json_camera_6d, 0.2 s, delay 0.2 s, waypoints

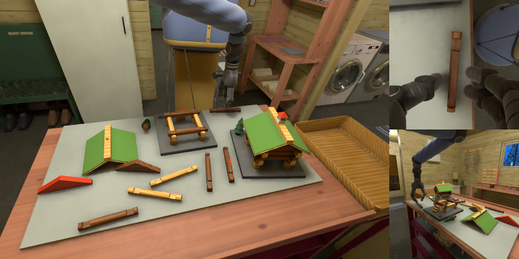R 155 -143 1001, -5 76 65, -12 -65 75, 30, tips 0 -27 177, 15 26 178, -15 25 178. Base. Camera 617, 5 -76 -65
{"arm": {"position": [0.155, -0.143, 1.001], "rotation": [-0.991, 0.044, -0.126, -0.124, -0.654, 0.746], "gripper": 0.030, "thumb": [0.000, -0.027, 0.177], "index": [0.015, 0.026, 0.178], "middle": [-0.015, 0.025, 0.178]}, "base": [0.000, 0.000, 0.000]}

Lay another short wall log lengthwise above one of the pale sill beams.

{"arm": {"position": [0.155, -0.142, 1.002], "rotation": [-0.991, 0.043, -0.126, -0.124, -0.654, 0.746], "gripper": 0.031, "thumb": [0.000, -0.027, 0.177], "index": [0.015, 0.026, 0.178], "middle": [-0.015, 0.026, 0.178]}, "base": [0.000, 0.000, 0.000]}
